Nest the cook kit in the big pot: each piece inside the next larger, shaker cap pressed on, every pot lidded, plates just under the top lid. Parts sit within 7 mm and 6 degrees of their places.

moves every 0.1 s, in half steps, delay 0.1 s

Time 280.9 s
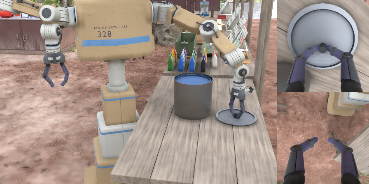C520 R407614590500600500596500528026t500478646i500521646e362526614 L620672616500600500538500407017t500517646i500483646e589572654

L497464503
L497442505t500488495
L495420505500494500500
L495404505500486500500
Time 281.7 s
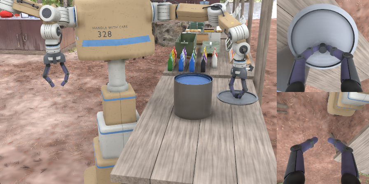C520 R407614590499600500596500528026t500478646i500521646e362526614 L619640617500600499551499414016t500516646i500483646e600550664

L483398507502478501500e497440505
L475410509502482499500e496440507
L456426514500482500500e500450516
L437450519500482500500e502460522
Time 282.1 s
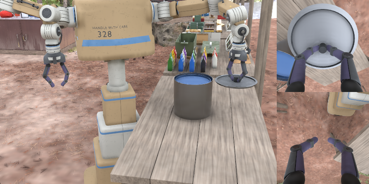C520 R407614590499600500596500528026t500478646i500521646e362526614 L615622618501600500562499422016t500516646i500483646e600541667

L417474524501480502500e502468522
L404488528502480501500
L404494528502482501500
L412496526501482502500e499490502
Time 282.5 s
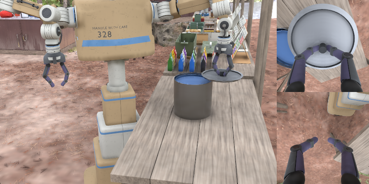C520 R407614590499600500596500528026t500478646i500521646e362526614 L595618623501600500574499432016t500516646i500483646e602534674

L429496521501484502500e495484497
L448496514501490502500
L470498510
hold
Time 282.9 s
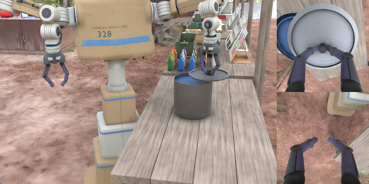C520 R407614590500600500596500528026t500478646i500521646e363526614 L584618626501600500579499439016t500516646i500483646e601532674

hold
hold
hold
L477496516501500502500
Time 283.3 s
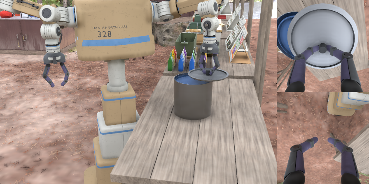C520 R407614590499600500596500528026t500478646i500521646e362526614 L584618626500600500579500438016t500516646i500483646e601532674

L457496532
L442496545503500503500
L435500551
L445510542503500503500
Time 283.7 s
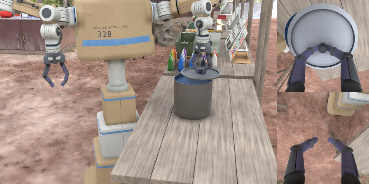C520 R407614590500600500596500528026t500478646i500521646e362526614 L575618633499600501579502438016t500516646i500483646e602533676

L462522529503500505500
L481526515
L494526508
L499518502
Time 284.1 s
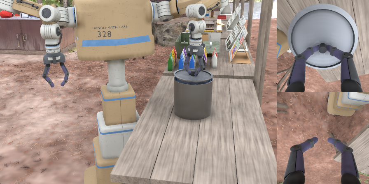C520 R407614590500600500596500528026t500478646i500521646e363526614 L568624638496600503579505439016t500516646i500483646e602535675

L502508499
L502502499
L502502499499500498500
L499504502497500495500
